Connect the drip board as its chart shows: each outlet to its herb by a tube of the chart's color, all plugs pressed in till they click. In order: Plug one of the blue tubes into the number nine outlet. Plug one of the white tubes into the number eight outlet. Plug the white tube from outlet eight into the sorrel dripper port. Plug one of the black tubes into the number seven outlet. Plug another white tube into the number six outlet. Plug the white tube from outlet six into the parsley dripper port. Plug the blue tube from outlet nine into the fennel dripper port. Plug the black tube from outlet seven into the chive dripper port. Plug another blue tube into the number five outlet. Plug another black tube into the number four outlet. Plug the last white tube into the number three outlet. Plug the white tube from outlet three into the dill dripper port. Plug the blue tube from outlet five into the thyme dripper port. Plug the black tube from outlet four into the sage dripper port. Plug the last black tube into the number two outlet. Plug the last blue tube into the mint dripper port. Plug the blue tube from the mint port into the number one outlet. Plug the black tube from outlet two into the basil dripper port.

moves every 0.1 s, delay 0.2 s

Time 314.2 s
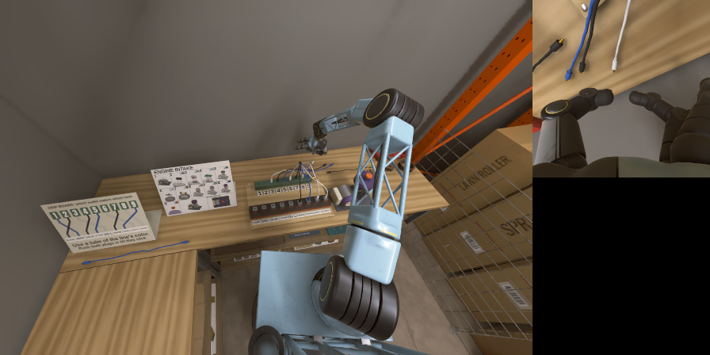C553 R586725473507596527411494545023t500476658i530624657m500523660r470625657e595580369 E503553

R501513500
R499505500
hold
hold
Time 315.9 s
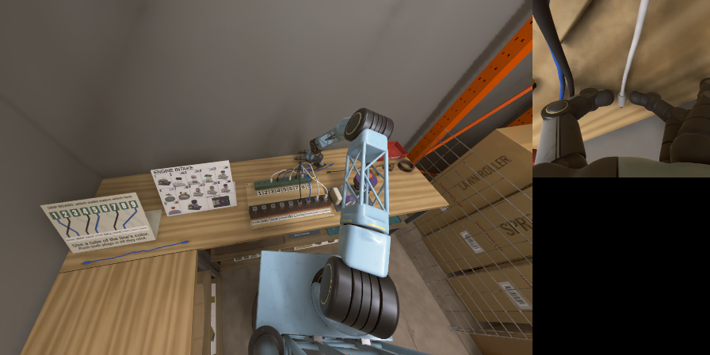C553 R589752472509596527416493553022t500477657i530624657m500523660r470625657e591599377 E503553

Rm500495500
Rt500503501m500495500
Rt500503501m500495500
Rm500495500
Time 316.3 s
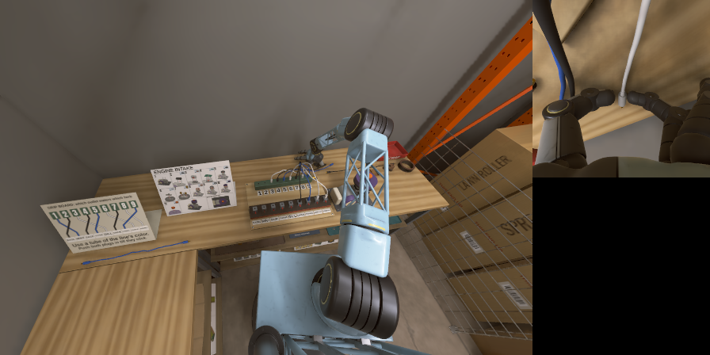C553 R589752472509596527416494553017t500479657i530624657m500519660r470625657e590599377 E503553

Rt500503501m500495500
Rt500503501m500499500
Rt500503498i500497502m500492495r500497502
Rt500509495i500494505m500482489r500493506
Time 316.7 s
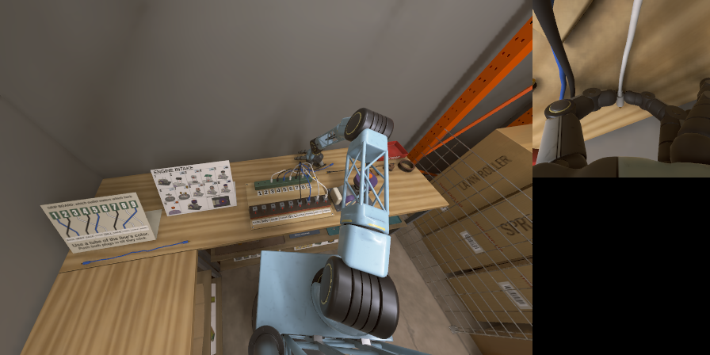C553 R589752472509596527416494553009t500481657i530624657m500514660r470625657e590599377 E503553

Rt500513492i500492506m500475483r500493506
Ri500492506m500477485r500492506
Rt500515492i500492506m500476484r500492506
Ri500492506r500492506
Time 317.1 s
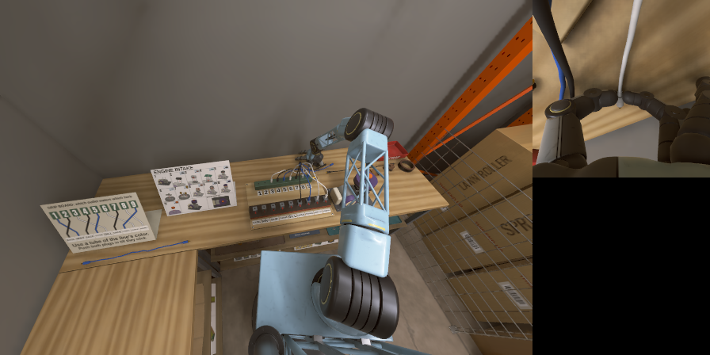C553 R589752472509596527416493553006t500482656i530619661m500512659r470619662e590599377 E503553

Ri500492505r500492505
Ri500492505r500492505
Ri500492505r500492505
Ri500492505r500492505
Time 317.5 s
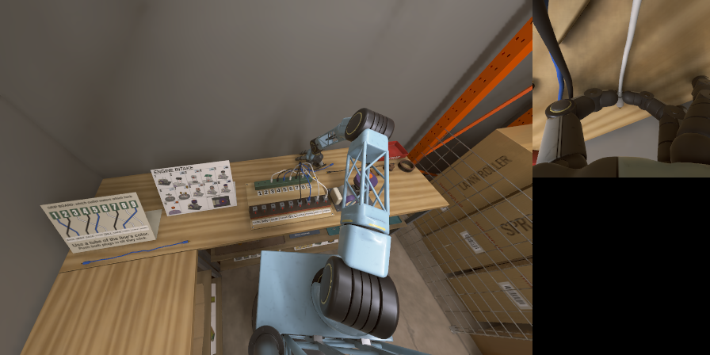C553 R588752472508596527416492553006t500483657i530616664m500512660r470608670e591599377 E503553

hold
hold
hold
hold
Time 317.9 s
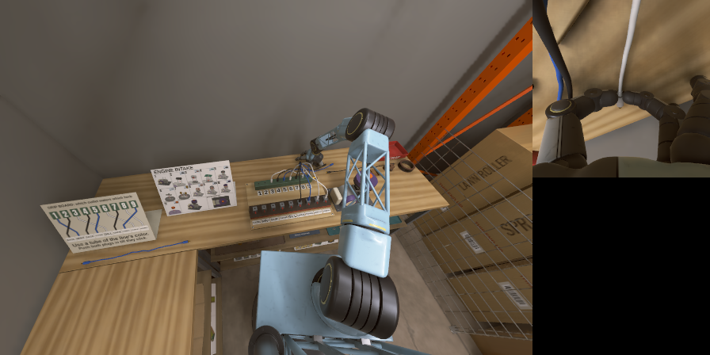C553 R588752472508596527416492553006t500483657i530614664m500512660r470600674e591599377 E503553

R502501499
R502499499
R502495499
R502490499
R501484500i500494504m500475483
R500478500t500511494i500494504m500479487r500499500
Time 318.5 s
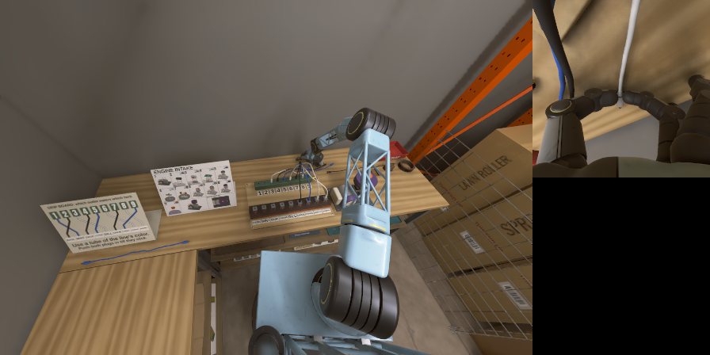C553 R588751472508596527416492553006t500483657i530611666m500512660r470599675e592598377 E503553

R500481499t500508496i500493504m500484491r500497501
R500490500t500506497i500493504m500488493r500497501
Ri500494503r500497501
Ri500495503r500497501
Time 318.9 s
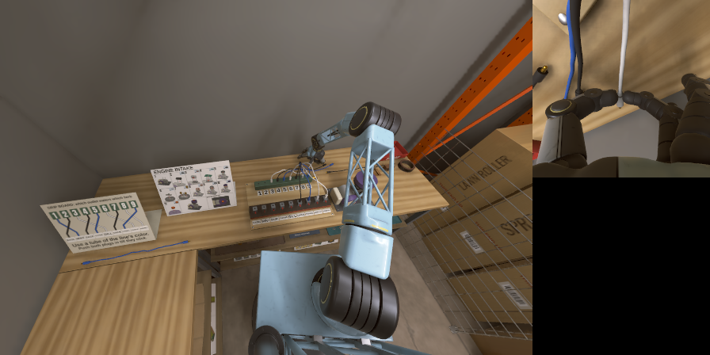C553 R589743472509596527416493553006t500483657i530603671m500512660r470598675e592592375 E503553

Ri500496503
R498493498i500496502
R494482496
R487468492
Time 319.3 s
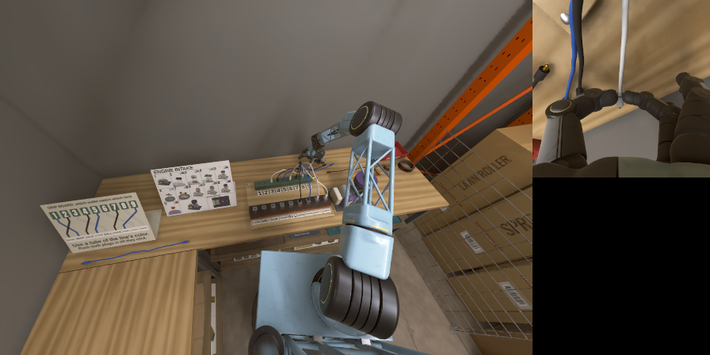C553 R589743472509596527416493553006t500483657i530597675m500512660r470594677e592592375 E503553

R478457488
R470452484m500487492r500501500
R464451481t500508496m500484491
R461451480t500510495m500482489
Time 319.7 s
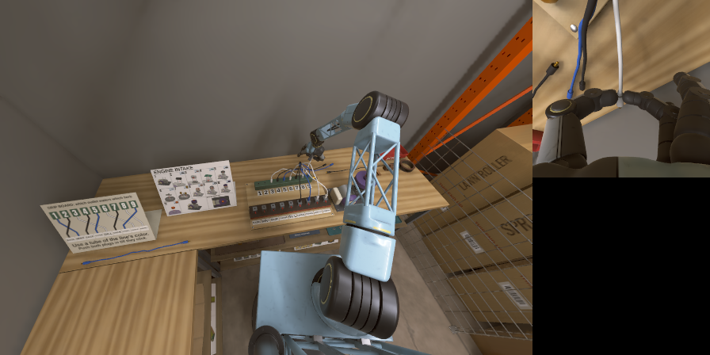C553 R583731469509596527416493553006t500483657i530594676m500512660r470594677e588579371 E503553

R460451480t500512493m500480487
R459451480t500513492m500478485
R459451479t500514491m500476483
R458451479
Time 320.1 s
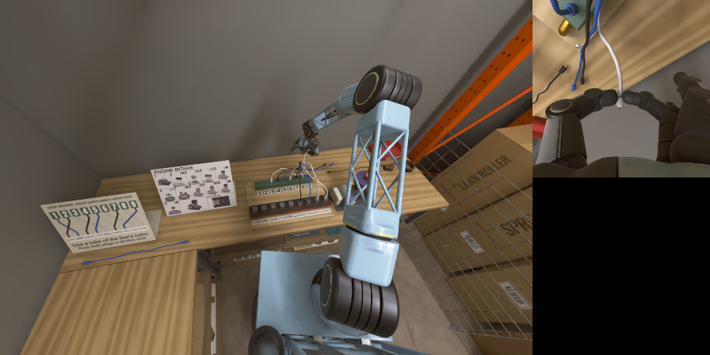C553 R567709461509596528415493553006t500483657i530594676m500512660r470595677e579559363 E503553

R459451480t500516491m500474483
R458451480499497498500
R459451479500492495500
R460455476502484490500
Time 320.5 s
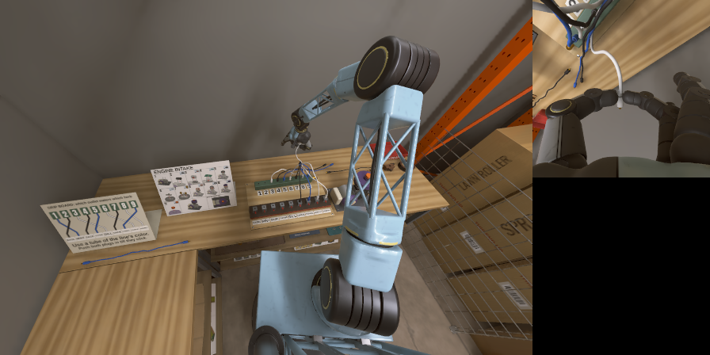C553 R550688452509596528415493553006t500483657i530594676m500512660r470595677e570542352 E503553

R462462474502476485500
R467472470502472481500
R473482467502471479500
R479492464501471478500
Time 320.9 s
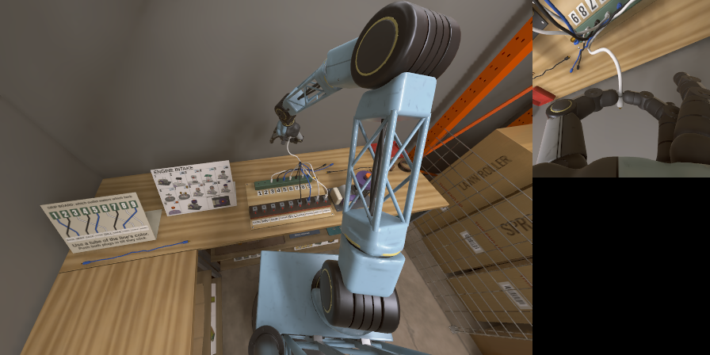C553 R531667440517592535404508526005t500483657i530594676m500512661r470595677e555526335 E503553

R485502463499473477500
R490511464498474476500
R494517467498474475500
R498520468497475475500
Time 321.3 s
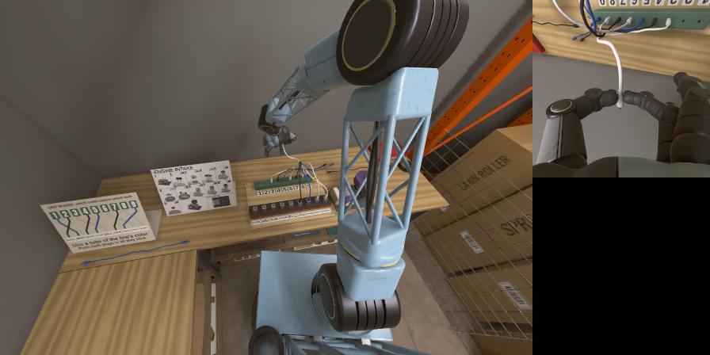C553 R524664427528585545407536489005t500483657i530594676m500512661r470595677e546521327 E503553

R500522470496477474500
R501523471495478473500
R502523472495478472500
R503524472494479472500
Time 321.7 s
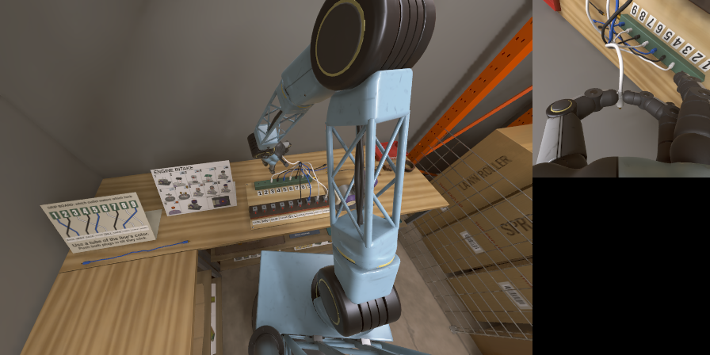C553 R522673411540573555443567453005t500483657i530594676m500512661r470595677e533524328 E503553

R503524472493481471500
R503525472492482470500
R502525472492483470500
R502525471491485469500
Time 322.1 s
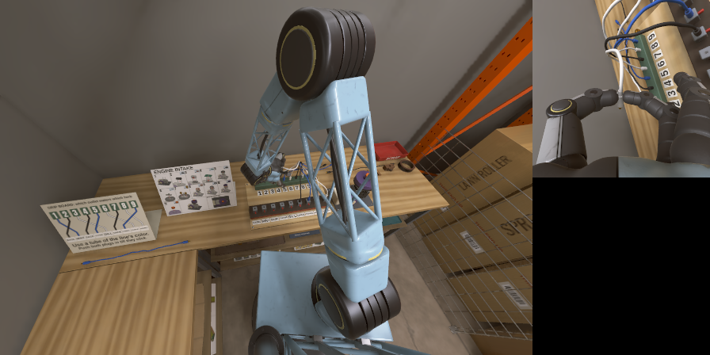C553 R524682401548561563486576436005t500483657i530594676m500512661r470595677e523531333 E503553

R503526470490486468500
R503527470490487469500
R504528469490489469500
R504529468490491470500
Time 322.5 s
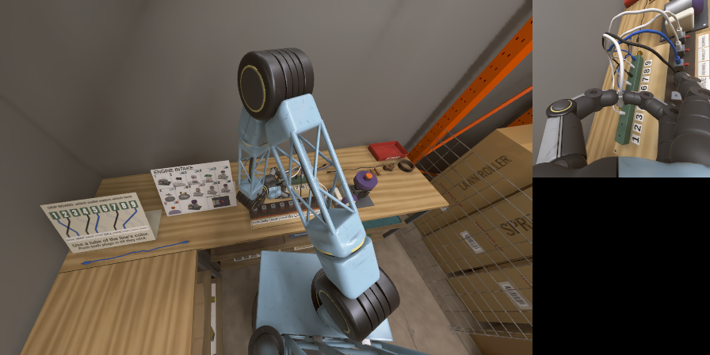C553 R525692388556546569537561429005t500483657i530594676m500512661r470595677e505546341 E503553

R503530469490493473500
R505531471491495475500
R509536481492496479500e455559494
R513542493494497484500e450560482
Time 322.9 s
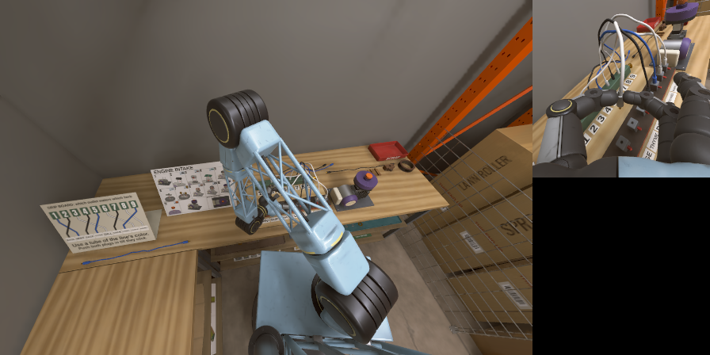C553 R527704375562530572568526431005t500483657i530594676m500512661r470595677e484569345 E503553

R517536506496498490500e464549485
R522522519498500496500e491527502
R523510524
R519503520
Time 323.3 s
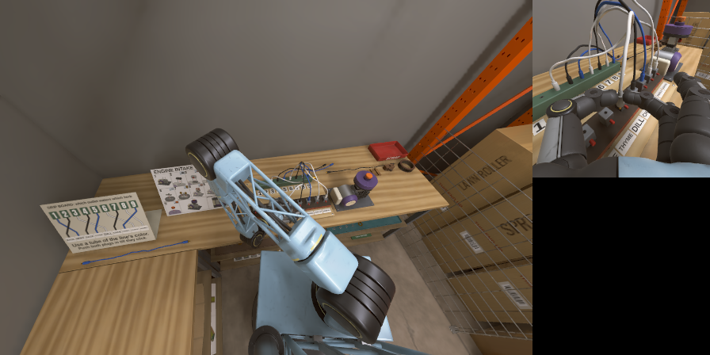C553 R533720371565520574575501434005t500483657i530594676m500512661r470595677e466594340 E503553

R510500512
R504499505
R502499502t500512493i500499501m500478485r500499500
Rt500509495i500496502m500483489r500497501
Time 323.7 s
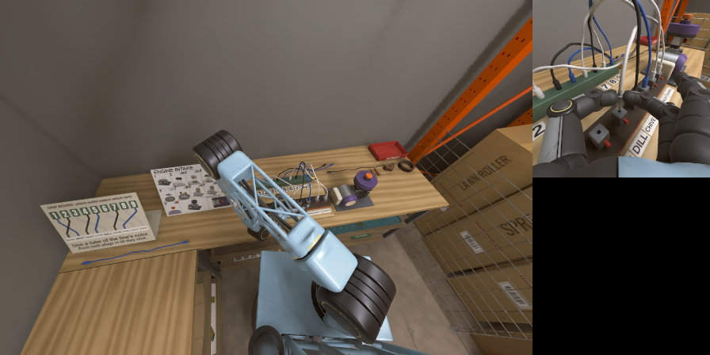C553 R540723379566520573574500433005t500483657i530594676m500512661r470595677e469597345 E503553

Rt500507497i500497502m500487492
Ri500499500r500499500
Ri500502499r500501499
hold
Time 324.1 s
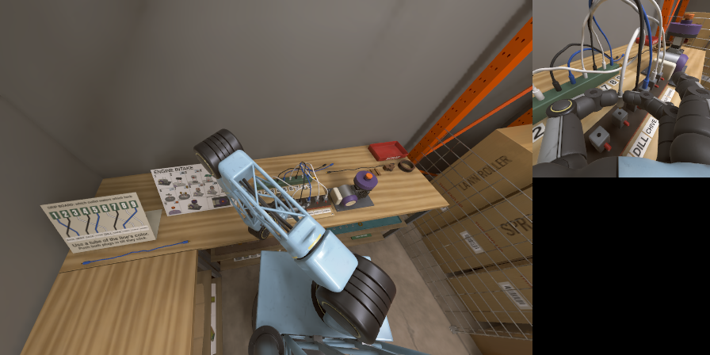C553 R540723380565520573574500433006t500483657i530592677m500512661r470593677e469596345 E503553

hold
hold
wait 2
R500505499
R499509498
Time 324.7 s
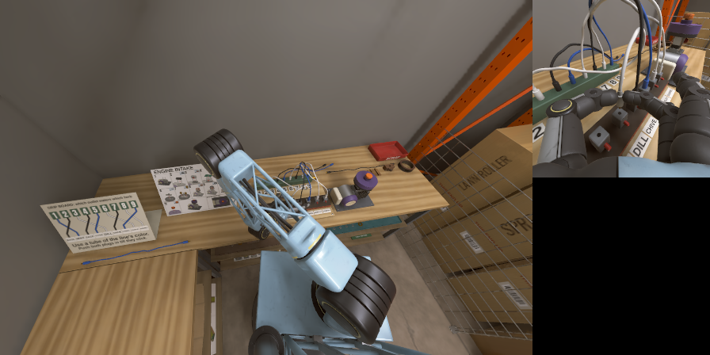C553 R540723380565520573574500433006t500483658i530593677m500512661r470593676e469596345 E503553

R499508499
R500505500
R501504500
R501503501
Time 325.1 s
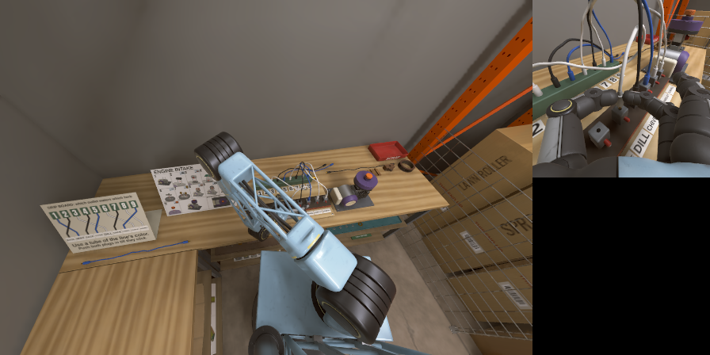C553 R540726380565520573574500433006t500483658i530593677m500512661r470593676e468599345 E503553

R501503501
R501503500
hold
Rt500509495i500501500m500484490r500501500
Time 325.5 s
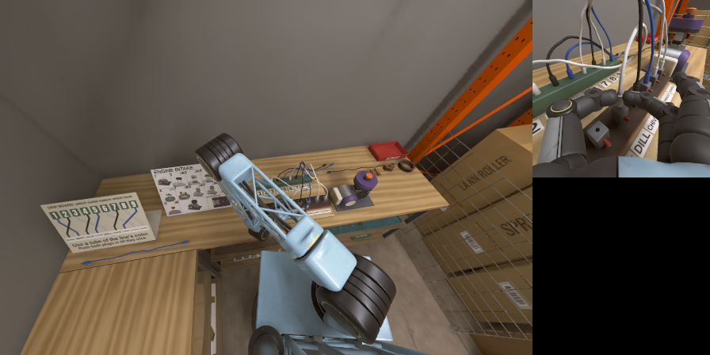C553 R540727380565520573574500433006t500483658i530593677m500512661r470593676e468601346 E503553

R500501500t500511494m500482489
Rt500512493m500480487
Rt500514492m500476484
R500503500t500516490m500474481
R500505500
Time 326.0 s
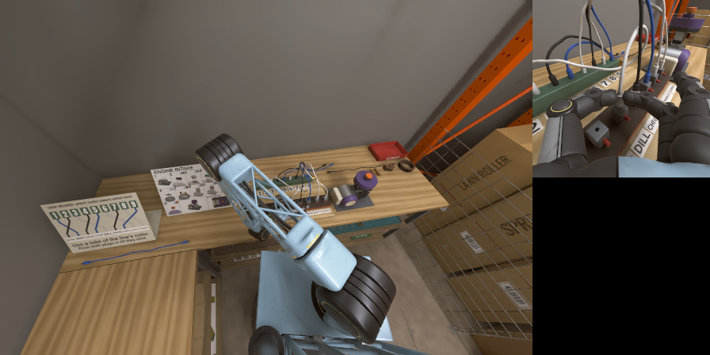C553 R540727380565520573574500433006t500483658i530594677m500512661r470595676e468601346 E503553

R500507500
R500508499
R499509499
R499509500
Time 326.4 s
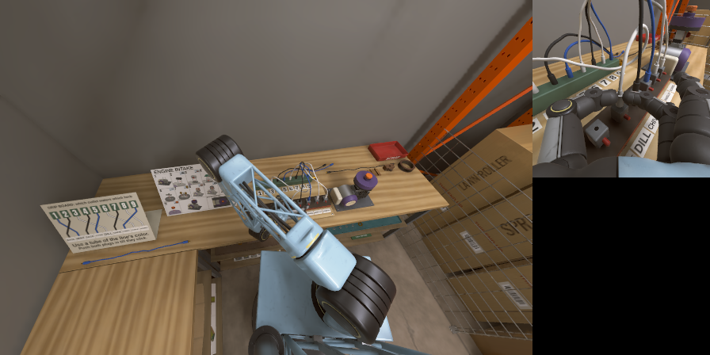C553 R541729380565520573574501433005t500483658i530594677m500512661r470595676e468603347 E503553

hold
hold
R500504500
R500503500
hold
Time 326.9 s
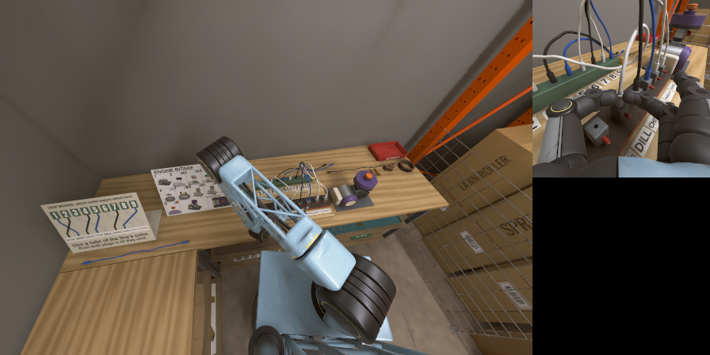C553 R540730380566520573574501433005t500483658i530594677m500512661r470595676e468605347 E503553

hold
R500501500t500508496m500486492
R500500500t500500501m500499500
Rt500499500m500501500
hold
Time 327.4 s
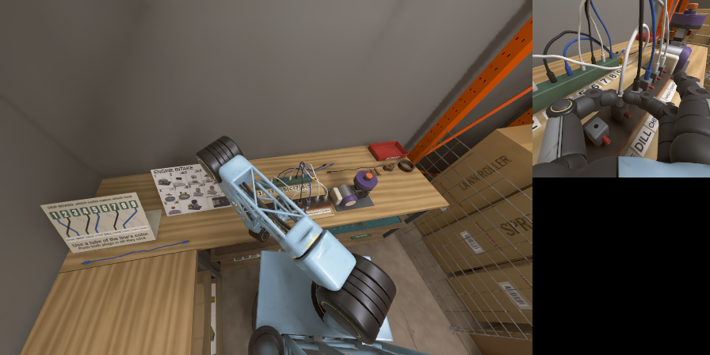C553 R540730380565520573574500433006t500483658i530594677m500512661r470595676e468604347 E503553

Rt500499500m500501500
R499499499t500498500
R492498493t500494500i500502499m500505500r500502499
R481497486t500491500i500516492m500511499r500515492
R464494483t500494500i500523487m500508499r500520489
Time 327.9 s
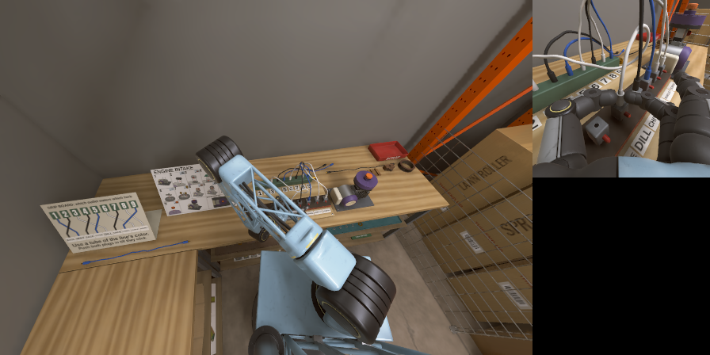C553 R540729379565520573574500433010t500481658i530594677m500514661r470595676e468604346 E503553

R449492485t500498500i500522486r500520488
R440491487i500514489r500516489
R438487488i500506495r500510492
R452471492502501504500i500505496r500506494
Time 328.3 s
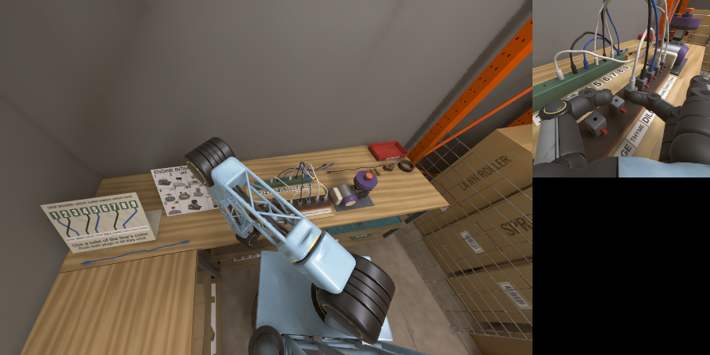C553 R522727372565521573574500433024t500475658i530618663m500522660r470616665e463599340 E503553

R470456497504502509500r500504496
R491450504505503512500i500505496r500505496
R506451510506503513500r500503497
R514453514507504514500r500504496
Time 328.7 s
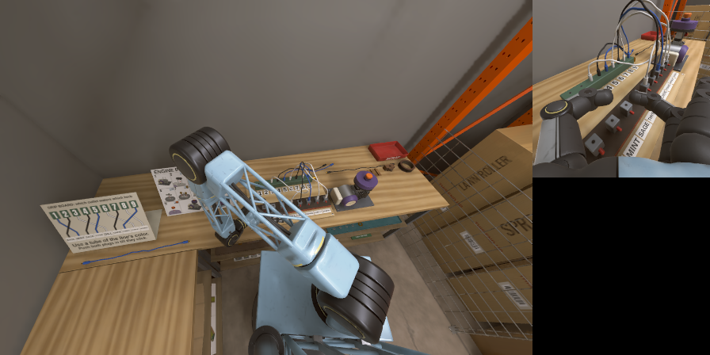C553 R504712370565524572573509432024t500475658i530623659m500522660r470620661e462584331 E503553

R519455516507505515500r500502498
R521456517508506516500i500502498
R522457517508506516500
R521458517508507517500
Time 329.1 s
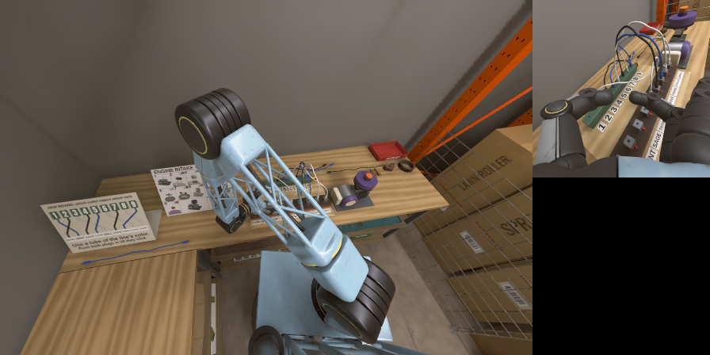C553 R510692376563531571564531429024t500475658i530623659m500522660r470625657e477558329 E503553

R522458517508508518500i500503497
R524459519508508519500
R526461522508509520500
R529461524509511521500
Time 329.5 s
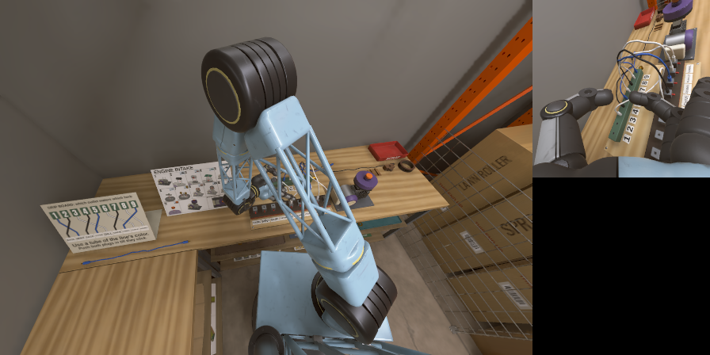C553 R520674384562540568544555429024t500475658i530622659m500522660r470625656e497536323 E503553

R536462529510513524500
R543464535511515526500
R548470539511517528500
R550478541511519528500
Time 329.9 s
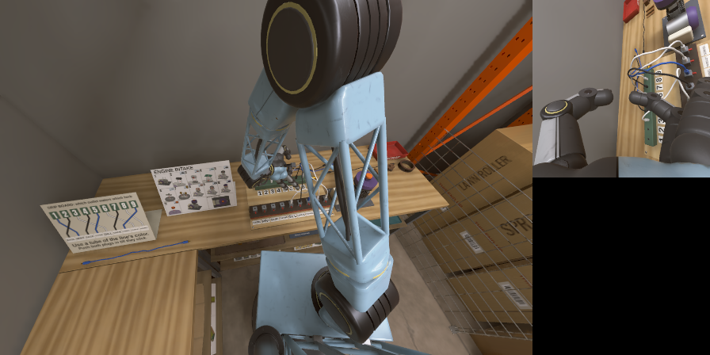C553 R534658395558551564508574433024t500475658i530622659m500522660r470625656e520519313 E503553

R552486543511521528500
R553492544510522528500
R553497544510523527500
R553501544509524526500
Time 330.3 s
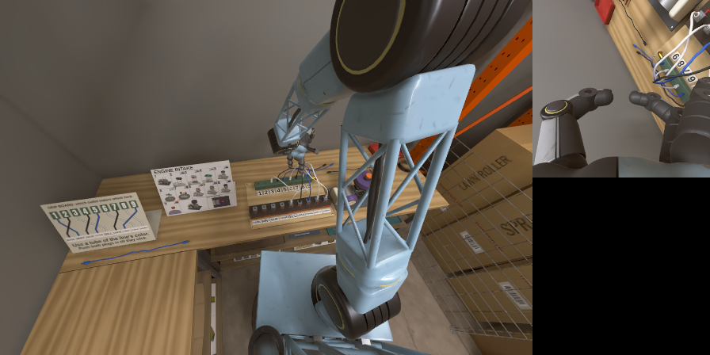C553 R555650414552564556457577452024t500475658i530622659m500522660r470625656e538512307 E503553

R551508542508524524500
R549513541507523523500
R546522538507523522500
R544530536506525521500
